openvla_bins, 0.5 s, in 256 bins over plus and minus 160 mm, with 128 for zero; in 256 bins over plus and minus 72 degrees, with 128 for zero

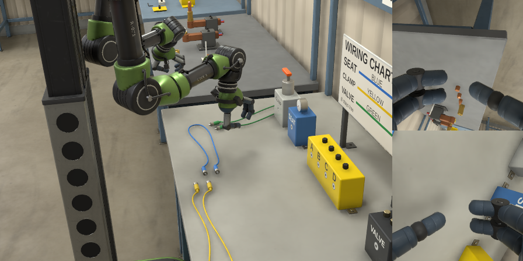R 154 -26 1689, 42 63 65, 61 -73 32, 25, tips 0 -22 130, 12 20 131, -12 20 131. L -96 -243 2099, 26 51 82, -96 22 17, 23, tips 0 21 129, 12 -19 130, -12 -19 130. Base. Camera 849, -5 -89 -45

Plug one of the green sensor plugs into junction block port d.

108 114 166 156 162 172 49 128 128 128 128 128 128 128 128 128 128 128 128 128 128 128 48 128 128 128 128 128 128 128 128 128 128 128 128
